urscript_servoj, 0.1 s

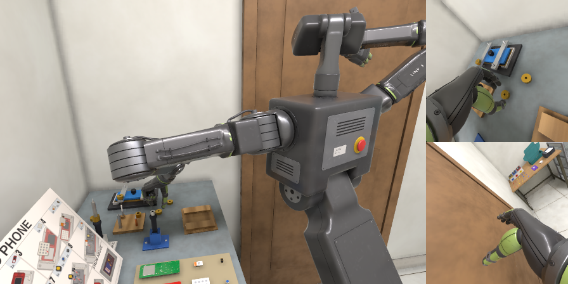R joints 34 144 30 141 -81 115 15, 215 -383 586, 82 -55 -14, -57 -80 -20, 96, tips 15 -12 123, 21 106 124, 4 106 125, -13 107 122, -28 104 102. L joints 70 81 -100 121 30 -62 91, 405 401 48, 0 1 -100, -87 -49 -1, 36, tips 15 -21 124, 24 -72 125, 7 -72 125, -10 -40 66, -22 -39 59. Torso joints 433. Base. Camera -447 625 578, 83 -46 -32, -49 -87 -2
servoj([0.5917, 2.5151, 0.5278, 2.4579, -1.4144, 2.0066, 0.2635]) # right
rq_move(0) # right
set_thumb([0.015, -0.012, 0.123]) # right
set_index([0.021, 0.106, 0.124]) # right
set_middle([0.004, 0.106, 0.125]) # right
set_ring([-0.013, 0.107, 0.122]) # right
set_little([-0.028, 0.104, 0.102]) # right
servoj([1.2285, 1.4220, -1.7493, 2.1094, 0.5198, -1.0788, 1.5927]) # left
rq_move(160) # left
set_thumb([0.015, -0.021, 0.124]) # left
set_index([0.024, -0.072, 0.125]) # left
set_middle([0.007, -0.072, 0.125]) # left
set_ring([-0.010, -0.040, 0.066]) # left
set_little([-0.022, -0.039, 0.059]) # left
set_torso([0.433])
set_base([0.000, 0.000, 0.0000])

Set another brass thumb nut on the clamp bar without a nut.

servoj([0.5921, 2.5153, 0.5282, 2.4563, -1.4146, 2.0071, 0.2616]) # right
servoj([1.2707, 1.3812, -1.8660, 2.0650, 0.4602, -1.0427, 1.6657]) # left
rq_move(161) # left
set_middle([0.006, -0.071, 0.125]) # left
set_little([-0.021, -0.039, 0.059]) # left
